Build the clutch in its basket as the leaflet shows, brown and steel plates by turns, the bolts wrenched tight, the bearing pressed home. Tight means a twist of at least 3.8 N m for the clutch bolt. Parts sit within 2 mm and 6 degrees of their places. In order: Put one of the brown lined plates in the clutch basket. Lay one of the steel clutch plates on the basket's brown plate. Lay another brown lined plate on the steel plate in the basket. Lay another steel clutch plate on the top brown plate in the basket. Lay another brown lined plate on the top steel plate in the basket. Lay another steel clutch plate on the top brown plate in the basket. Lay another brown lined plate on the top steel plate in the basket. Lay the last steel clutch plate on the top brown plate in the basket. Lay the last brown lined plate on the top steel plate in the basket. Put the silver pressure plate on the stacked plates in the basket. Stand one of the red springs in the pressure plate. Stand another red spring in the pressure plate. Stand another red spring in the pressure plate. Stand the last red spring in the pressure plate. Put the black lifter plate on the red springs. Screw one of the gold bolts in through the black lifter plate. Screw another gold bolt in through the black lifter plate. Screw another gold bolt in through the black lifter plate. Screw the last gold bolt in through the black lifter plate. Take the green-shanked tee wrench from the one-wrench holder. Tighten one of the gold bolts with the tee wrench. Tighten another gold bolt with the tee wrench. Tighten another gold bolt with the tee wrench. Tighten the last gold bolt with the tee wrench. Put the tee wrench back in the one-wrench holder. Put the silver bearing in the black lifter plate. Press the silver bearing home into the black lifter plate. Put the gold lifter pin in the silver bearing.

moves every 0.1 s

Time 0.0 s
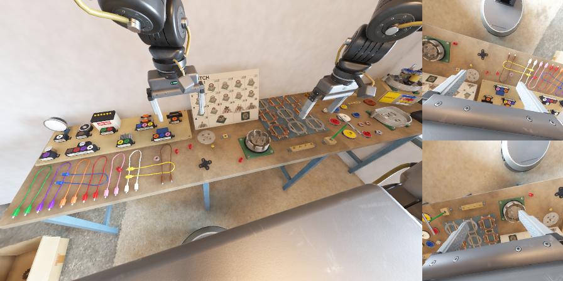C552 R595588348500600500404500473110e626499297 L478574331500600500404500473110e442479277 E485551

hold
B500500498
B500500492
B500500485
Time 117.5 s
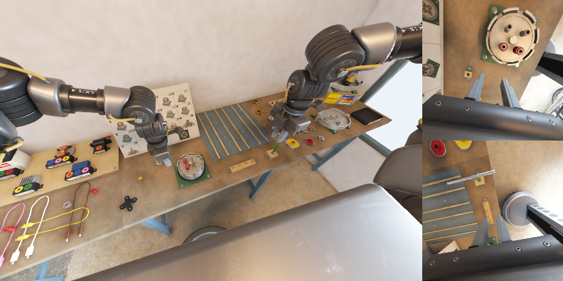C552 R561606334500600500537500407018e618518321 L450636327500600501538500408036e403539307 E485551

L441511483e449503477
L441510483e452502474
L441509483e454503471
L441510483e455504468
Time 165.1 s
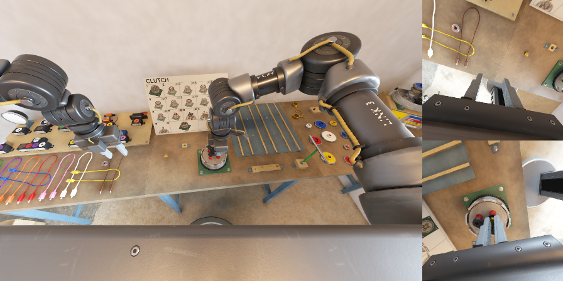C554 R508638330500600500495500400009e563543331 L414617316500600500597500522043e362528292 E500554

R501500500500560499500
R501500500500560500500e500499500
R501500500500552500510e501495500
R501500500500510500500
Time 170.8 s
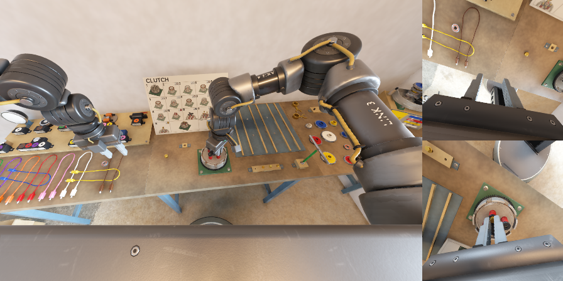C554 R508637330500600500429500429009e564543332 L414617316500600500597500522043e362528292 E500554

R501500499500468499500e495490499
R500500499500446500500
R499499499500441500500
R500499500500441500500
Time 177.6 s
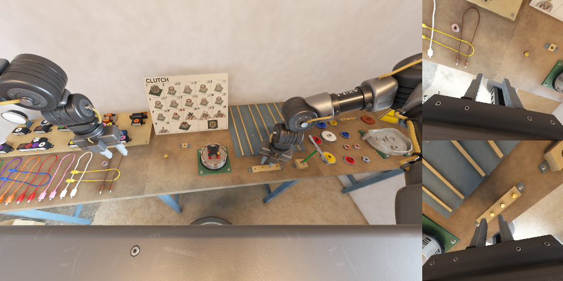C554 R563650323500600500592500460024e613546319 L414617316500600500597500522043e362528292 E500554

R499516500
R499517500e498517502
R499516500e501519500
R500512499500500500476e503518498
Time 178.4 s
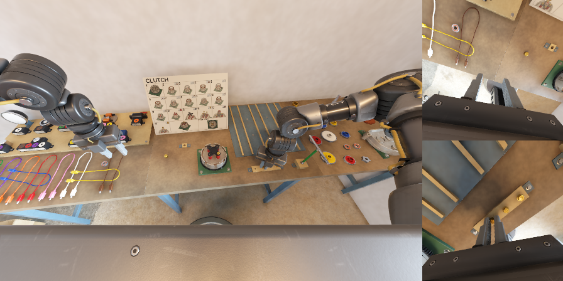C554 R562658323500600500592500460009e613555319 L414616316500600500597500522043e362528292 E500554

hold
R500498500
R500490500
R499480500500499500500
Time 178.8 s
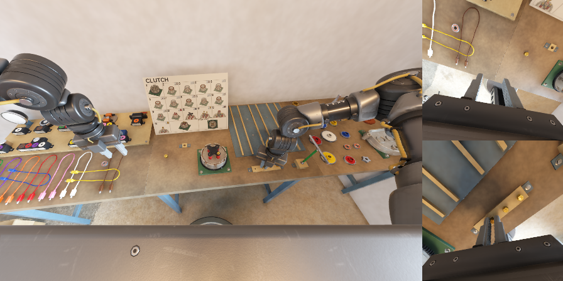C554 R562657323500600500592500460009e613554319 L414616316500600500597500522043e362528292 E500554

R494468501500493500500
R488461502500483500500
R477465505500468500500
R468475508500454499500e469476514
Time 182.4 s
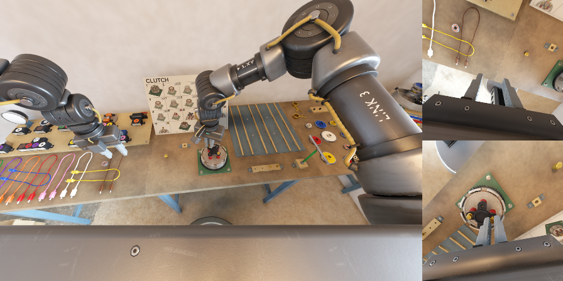C554 R498635338500600500406500535009e549530328 L414617316500600500597500522043e362528292 E500554

R500503500
R501504500
R501504500500504500500
R501502501500525499500
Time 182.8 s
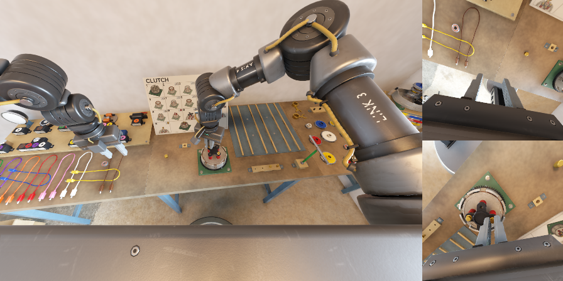C554 R498637338500600500409500541009e548531328 L414617316500600500597500522043e362528292 E500554

R501501501500547500500
R501501501500559500500
R501501501500560500500
R501501501500561500500
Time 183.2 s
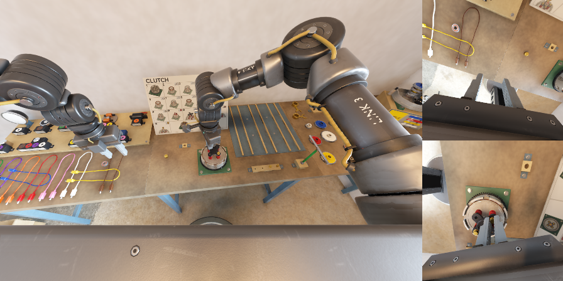C554 R498637338500600500470500595009e551537330 L414617316500600500597500522043e362528292 E500554

R501501501500560500500e506513503
R501501501500561500500
R501501501500561500500
R501501501500560500500e502506501
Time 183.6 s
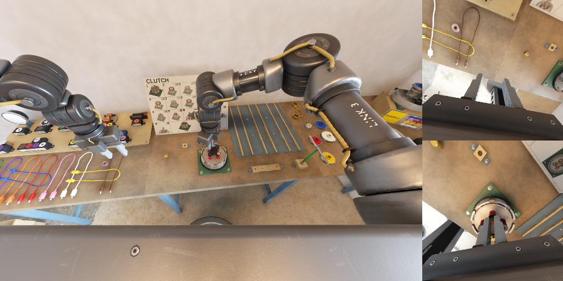C554 R498637338499600500556501583009e554543331 L414617316500600500597500522043e362528292 E500554

R501501501500560500500e500502500
R501501501500561499500e497497499
R501501501500561499500
R501500501500560500500e500500500
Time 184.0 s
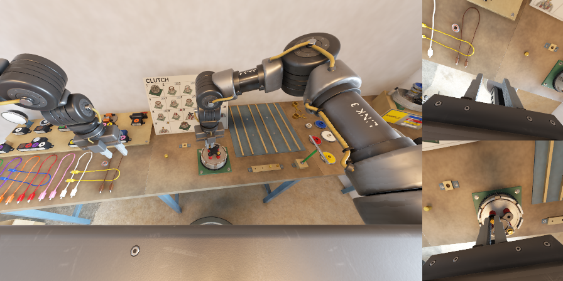C554 R498637338500600500600500508009e554543331 L414617316500600500597500522043e362528292 E500554

R501500501500561500500e500499500
R501500501500560500500e499499500
R501500501500561499500e499501500
R501500501500560500500e498498499
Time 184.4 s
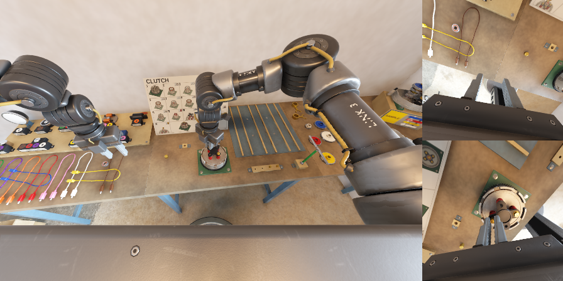C554 R498637338500600500568500427009e553543331 L414617316500600500597500522043e362528292 E500554

R501500501500560500500e501500500
R501500501500561500500e500499500
R501500501500561500500e499501500
R501500501500561500500e500500500
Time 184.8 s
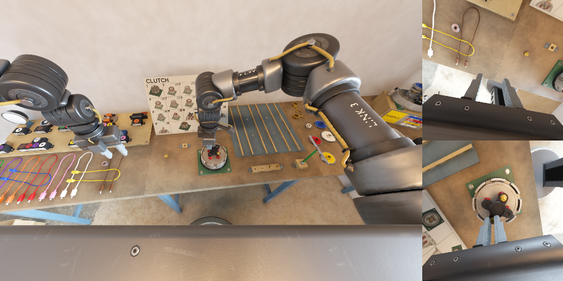C554 R498637338500600500486500401009e553543331 L414617316500600500597500522043e362528292 E500554

R501500501500561500500e500501500
R501500501500560500500e500501500
R501500501500551500510e501498500
R501500501500511500500
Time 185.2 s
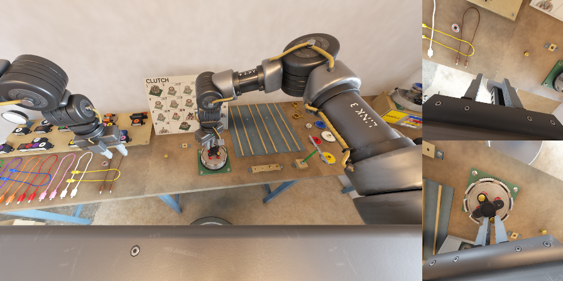C554 R498637338500600500421500438018e553543331 L414617316500600500597500522043e362528292 E500554

R501500500500466500500
R499500499500443500500e493484497
R500499500500439500500
R500499500500440500500
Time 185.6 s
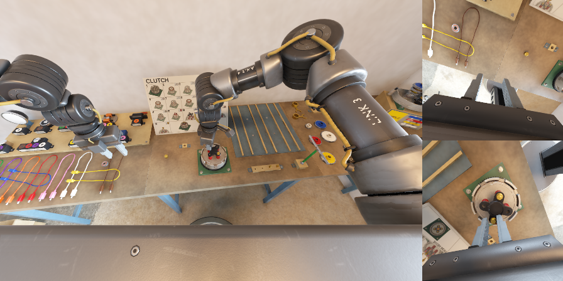C554 R498637338500600500490500401019e551538330 L414617316500600500597500522043e362528292 E500554

R500500500500440500500
R500500500500439500500e493485496
R500500499500439500500
R500499499500439500500e490483494
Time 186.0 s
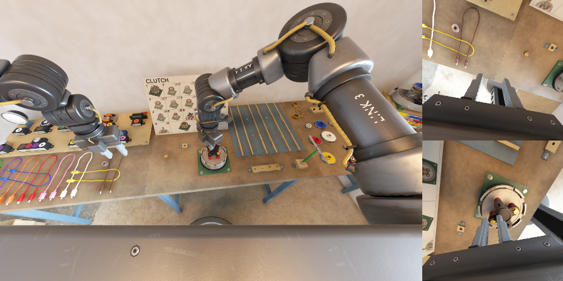C554 R498637338500600500571500430019e548532328 L414617316500600500597500522043e362528292 E500554

R500499500500440500500e496492497
R500499501500439501500
R500500500500440501500e500499500
R501500500500439500500e501501501
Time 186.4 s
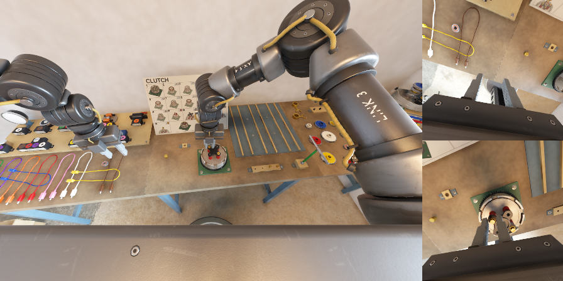C554 R498637338500600500599500512019e547529327 L414617316500600500597500522043e362528292 E500554

R500501499500440500500e500500500
R500500500500440500500e501500500
R500499500500440500500e500500500
R500500500500440500500e502502501
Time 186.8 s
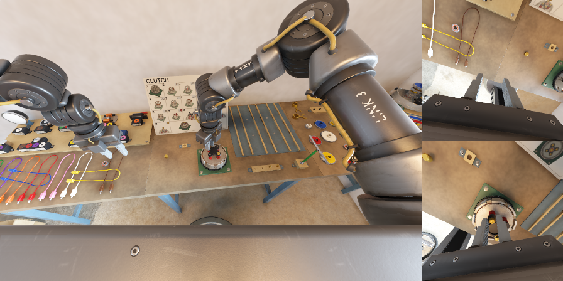C554 R498637338500600500553500585019e547530327 L414617316500600500597500522043e362528292 E500554

R500500500500439500500
R500500500500440500500e500500500
R500499500500439500500e502502501
R500500499500439500500
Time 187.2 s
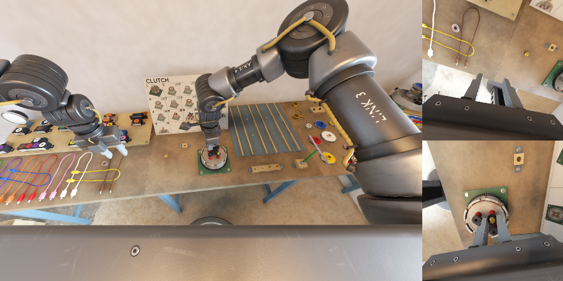C554 R498637338500600500466500594019e547530327 L414617316500600500597500522043e362528292 E500554

R500500500500440500500e501500500
R500500500500440500500
R501500500500448500481
R500500500500490500500
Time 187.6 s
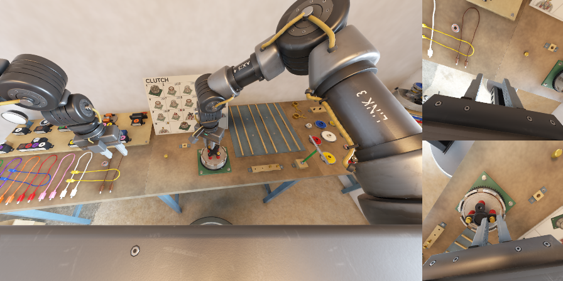C554 R498637338500600500411500545019e545528326 L414617316500600500597500522043e362528292 E500554

R500500499500534500500
R500500500500556501500
R501500501500560501500
R501500500500560500500
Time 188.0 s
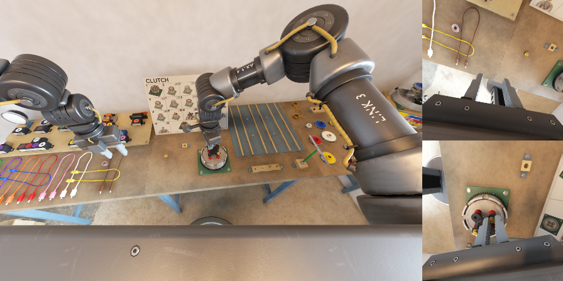C554 R498637338500600500470500596010e549533328 L414617316500600500597500522043e362528292 E500554

R500500500500560500500
R499500500500560500500
R499500501500561500500
R499500501500560500500e503511502
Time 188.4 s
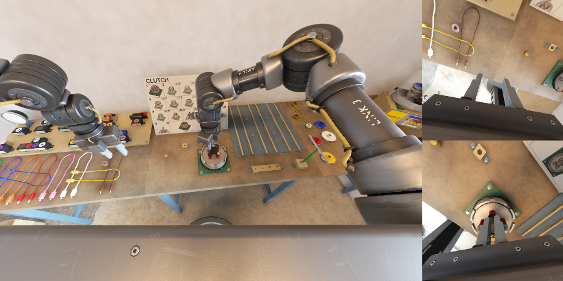C554 R498637338500600500556500583009e552540330 L414617316500600500597500522043e362528292 E500554

R499500501500560500500
R500500502501561500500
R500500502501561500500e503504501
R500500502501561500500e500499500
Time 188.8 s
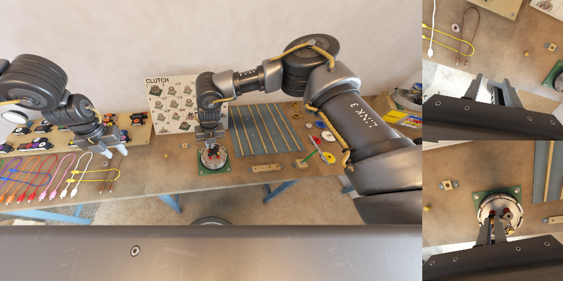C554 R498637338500600500600500508009e553544331 L414617316500600500597500522043e362528292 E500554

R501500502501560500500e500498500
R501500502500560500500e500500500
R501500502500561500500e500498500
R502500502500560499500e500500500
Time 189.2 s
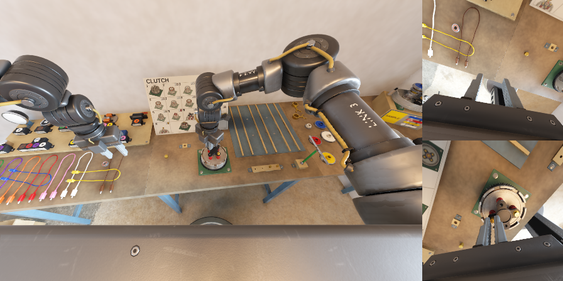C554 R498638338500600500569500427009e554544331 L414617316500600500597500522043e362528292 E500554

R502500502500561499500e500498500
R502499502500560499500e500500500
R502499501500560499500e500498500
R502499501500560499500e500499500
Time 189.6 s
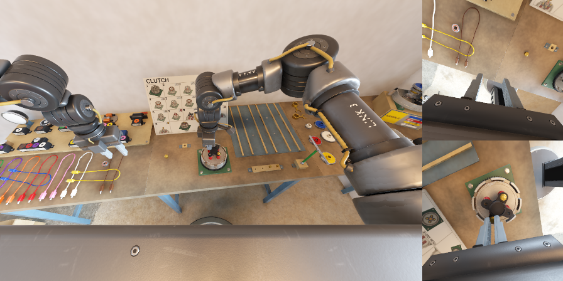C554 R498638338500600500486499401009e553544331 L414617316500600500597500522043e362528292 E500554

R502499501500561499500e500498500
R502499500500560499500e500501500
R502499500500556500500
R502499500500535500500
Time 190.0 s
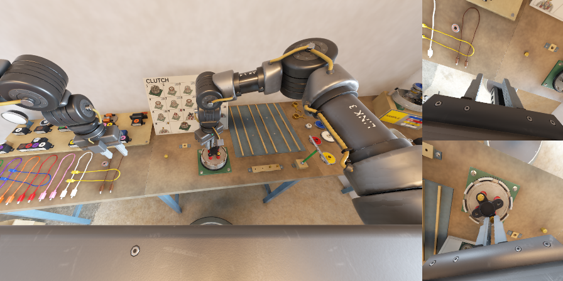C554 R498637338500600500418500443009e554545331 L414617316500600500597500522043e362528292 E500554

hold
R502499499500502499500
hold
hold
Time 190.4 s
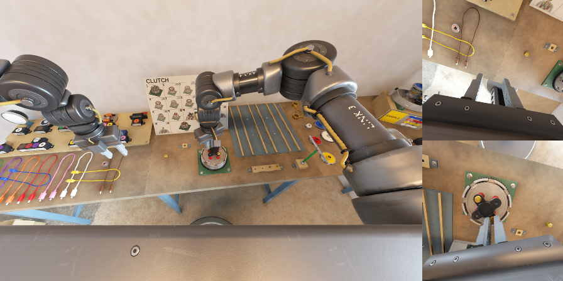C554 R498638338500600500415500448009e554546331 L414617316500600500597500522043e362528292 E500554

R502499499500475500510
R502499499500450500500e496485498
R502499499500439499500
R500499500500438500500
